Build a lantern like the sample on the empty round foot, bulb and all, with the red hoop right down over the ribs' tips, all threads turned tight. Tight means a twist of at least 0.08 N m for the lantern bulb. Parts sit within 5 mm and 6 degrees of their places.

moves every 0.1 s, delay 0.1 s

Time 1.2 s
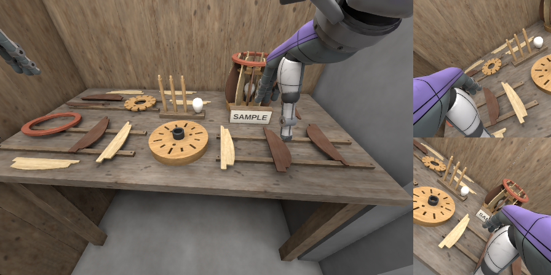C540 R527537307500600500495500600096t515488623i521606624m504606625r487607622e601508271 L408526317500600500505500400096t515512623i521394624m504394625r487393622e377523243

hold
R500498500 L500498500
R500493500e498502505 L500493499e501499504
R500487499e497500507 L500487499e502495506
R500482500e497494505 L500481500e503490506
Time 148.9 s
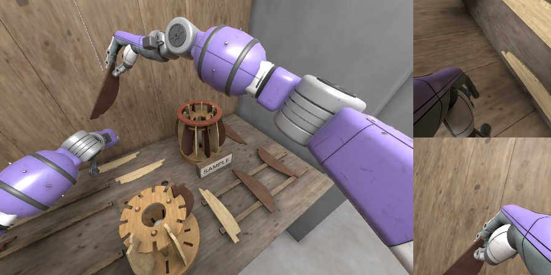C540 R436534358431572500440442555001t515539625i525554626m507555625r490543556e542534303 L390608362422553534450481416033t515486609i515420610m506456574r490460566e393575254

R520522499502493490500 L483535508492493483500
R526530492502489487500e515505500 L489525506494495488500
R528534481501484487500e518507500 L494514503497497493500
R527534471500482488500 L497506500
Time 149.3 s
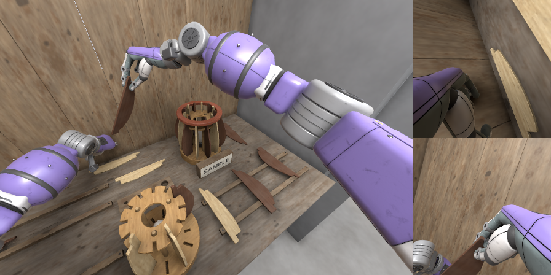C540 R444543356441581496427450547001t515539625i525554626m507555625r490543556e546536302 L385621364433572521454482413034t515487609i515420610m506456574r490460566e398575261

R523533464500480489500
R519533459501479489500
R515533457502478489500
R511533455504477489500
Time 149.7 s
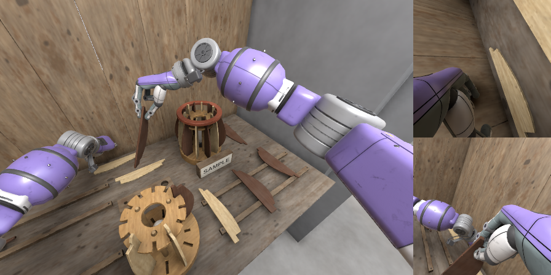C540 R456560338462591481408465519001t515539625i525554626m507555625r490543556e553542302 L384623364435573520454483413034t515487609i515420610m506456574r490460566e398575261

R507532456506477489500t504517494e501505499
R503532458507478488500e497501500
R500526466507482489500
R499520475506486492500
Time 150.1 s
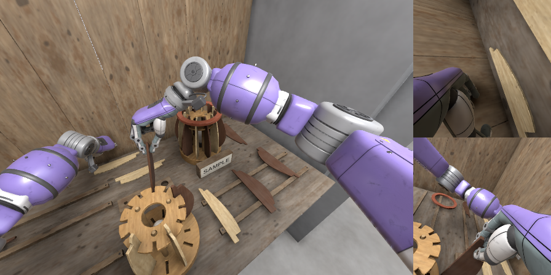C540 R460574320484597481403481484001t516539625i525554626m507555625r490543556e554545301 L384623364435573520454483413034t515487609i515420610m506456574r490460566e398575261

R499511485504491495500
R500505493
hold
hold
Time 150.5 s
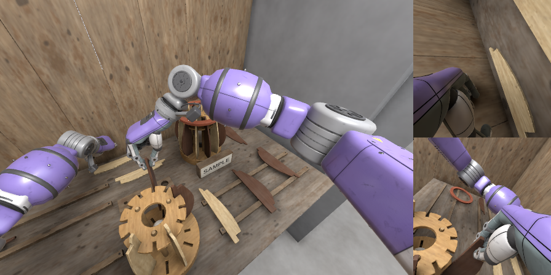C540 R460579315492599485404489473001t516539625i525554626m507555625r490543556e552545302 L384623364435573520454483413034t515487609i515420610m506456574r490460566e398575261

hold
R501504495499502498500 L500509500
R502508490499504497500 L501518500
R502509493 L501523500500499500500
R501506498 L501522500
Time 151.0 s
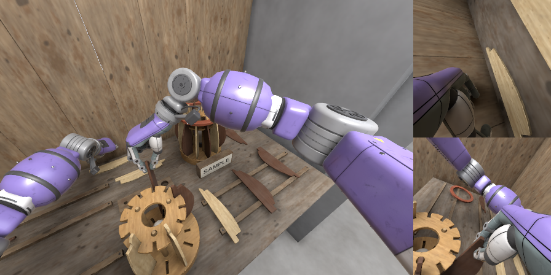C540 R461580312494599484403491476001t516539625i525554626m507555625r490543556e554545301 L384627364435573520454483413034t515487609i515420610m506456574r490460566e400577261

R500504500 L501520500
L500515500
L500513500
L500511500
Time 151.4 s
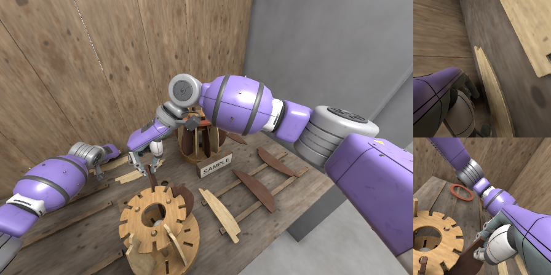C540 R461582312494599484403491477001t516539625i525554626m507555625r490543556e554546301 L384635364435573519455483412034t515487609i515420610m506456574r490460566e403579262

L501506500
L501502499
L504500494
L507500489
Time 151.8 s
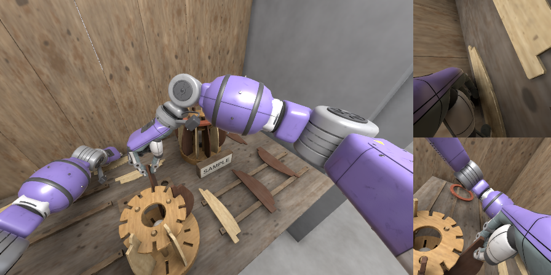C540 R461582312494599484403491477001t516539625i525554626m507555625r490543556e554546301 L384638364435573519455483413034t515487609i515420610m506456574r490460566e404580263

L508500487
L507498488
L504490493
L501482499500499499500
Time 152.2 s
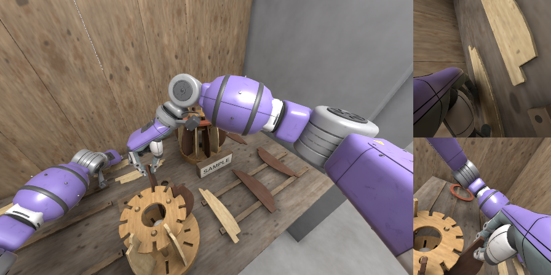C540 R461582312494599484403491477001t516539625i525554626m507555625r490543556e554546301 L388638359435573520455483413034t515487609i515420610m506456574r490460566e401582257

L500480502501493495500
L503485502502486490500
L504490502503481486500
L505493502505477484500
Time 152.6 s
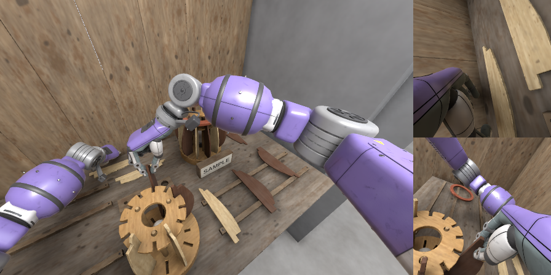C540 R461582312494599484403491477001t516539625i525554626m507555625r490543556e554546301 L388631359437576516460486409034t515487609i515420610m506456574r490460566e400581258

L505494501505476483500e508503505
L505495500505476483500
L504495501505476483500
L505496500505476482500
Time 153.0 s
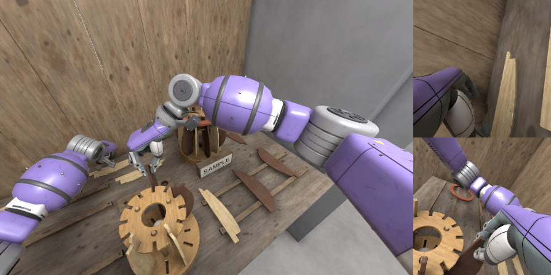C540 R461582312494599484403491477001t516539625i525554626m507555625r490543556e554546301 L391628359455589503492499400034t515487609i515420610m506456574r490460566e404583260

L505495500505476483500
L504496500504476483500
L503497500504479485500
L503497500504482488500
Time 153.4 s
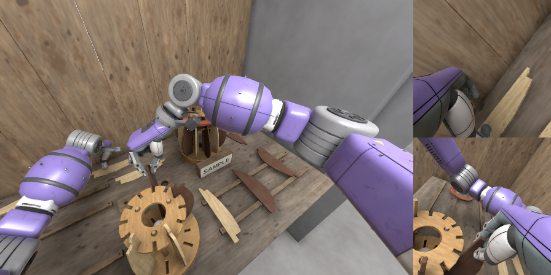C540 R461582312494599484403491477001t516539625i525554626m507555625r490543556e554546301 L394627359484599498533503406034t515487609i515420610m506456574r490460566e408585262

L503498499502487491500
L502498499501492494500
L500499500501496497500
hold
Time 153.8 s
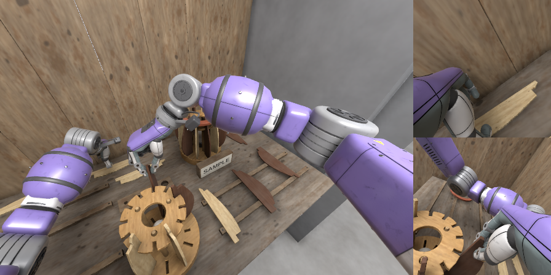C540 R461582312494599484403491477001t516539625i525554626m507555625r490543556e554546301 L396626359499600500552500415034t515487609i515420610m506456574r490460566e411586263

hold
hold
R501500501 L500509500
R501501502 L499518501500501500500
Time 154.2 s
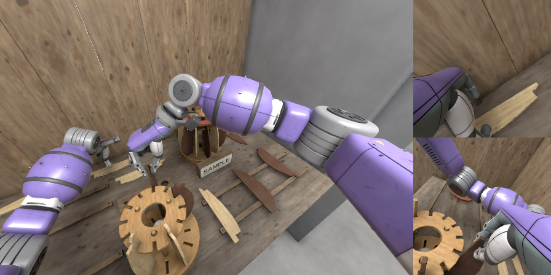C540 R461582312494599484403491477001t516539625i525554626m507555625r490543556e554546301 L396626359500600500553500415034t515487609i515420610m506456574r490460566e411586263

R500503501 L499523501
R500504500 L499523501500501500500
R500505500 L500519500
R500505500 L500514500
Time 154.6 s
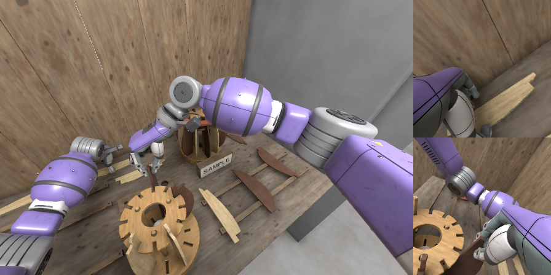C540 R461584312494599484403491477001t516539625i525554626m507555625r490543556e554547301 L395636359500600500552500415034t515487609i515420610m506456574r490460566e413587263

R500503500 L500512500
L500511500t501496497i501503497
L500508500t501494497i501505497
L500505500i501505498
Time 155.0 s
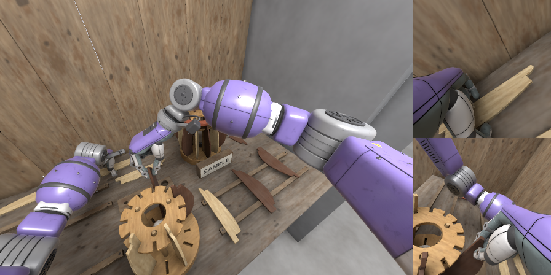C540 R461585312494599484403491477001t516539625i525554626m507555625r490543556e554548301 L395641359500600500552500415031t516485608i516421608m506456574r490460566e414588263

Lt501495500i501505500
Lt501496500i501505500
Lt500501500i500500501
Lt500499499i500502499m500500499r500500499
Lt500497499i500503499m500500497r500500497
L500501500
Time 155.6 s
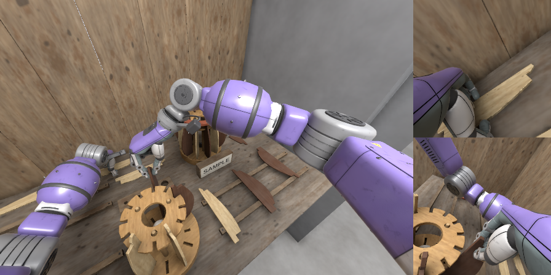C540 R461585313494599484403491477001t516539625i525554626m507555625r490543556e554548301 L395641359500600500552500415026t516482606i517425607m506456574r490460566e414588263

L500497500t500496500i500503500m500500497r500500497
L500494500i501504499m500500497r500500497
L500492500t500495499i501505499m500500497
L500492500t500494499i501506499m500500497r500500497
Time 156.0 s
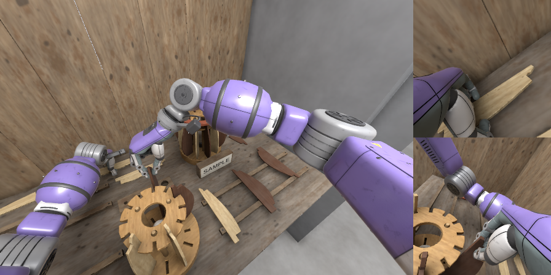C540 R461585313494599484403491477001t516539625i525554626m507555625r490543556e554548301 L395640359500600500552500415024t516480607i517426607m506456570r490459561e414588263

L500495500t500494498m500500497
Lm500500497r500499497
Li501507498m500500497
hold
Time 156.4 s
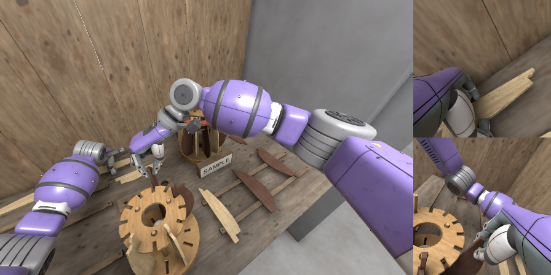C540 R461585313494599484403491477001t516539625i525554626m507555625r490543556e554548301 L395638359500600500552500415024t516480606i517426608m506456566r490459559e414588263

R500500499501501500500 L500498500m500499498r500499498
R501501493504501500500 L500488500
R503501488507500501500 L500476499501501501500
R504502486508500502500m499494498 L501468492508503502500
